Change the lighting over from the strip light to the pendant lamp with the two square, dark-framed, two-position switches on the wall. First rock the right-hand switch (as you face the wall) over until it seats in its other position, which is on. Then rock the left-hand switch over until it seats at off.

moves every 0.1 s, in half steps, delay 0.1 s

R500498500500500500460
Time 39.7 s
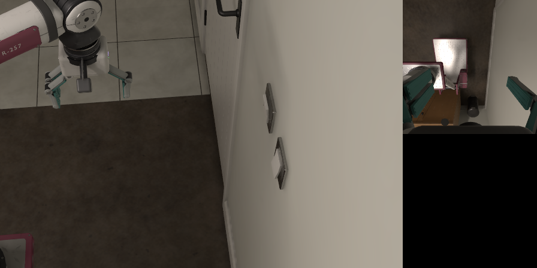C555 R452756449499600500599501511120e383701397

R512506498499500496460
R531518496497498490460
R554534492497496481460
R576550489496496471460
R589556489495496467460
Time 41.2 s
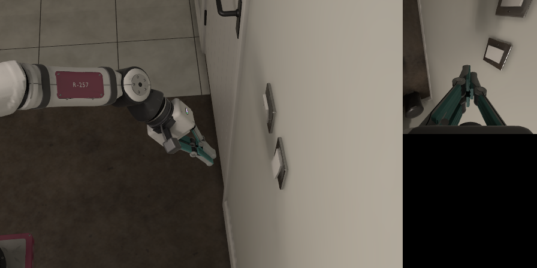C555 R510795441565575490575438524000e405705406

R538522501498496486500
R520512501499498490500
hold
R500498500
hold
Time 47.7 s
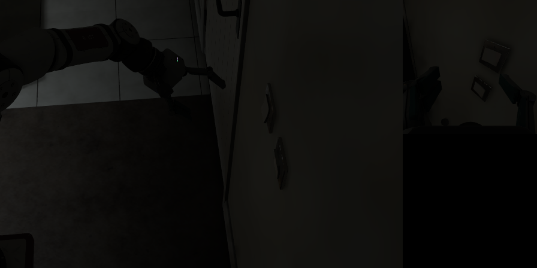C555 R506798479573568490568431526104e415713426

hold
hold
hold
hold
hold
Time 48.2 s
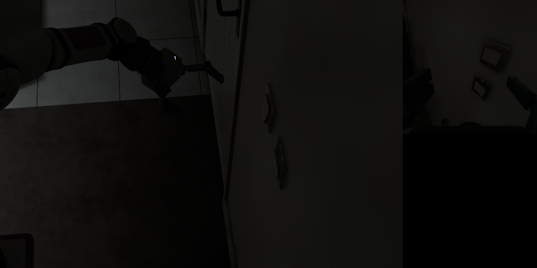C555 R506798479572568490568432526120e415713426

hold
hold
hold
hold
hold
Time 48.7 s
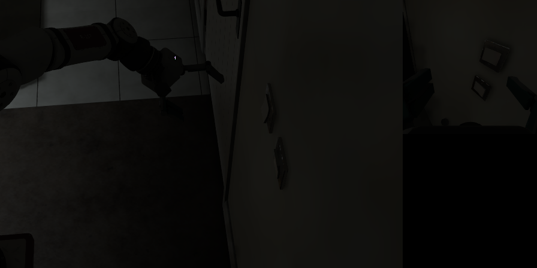C555 R506798479572568490568432526120e415713426

done
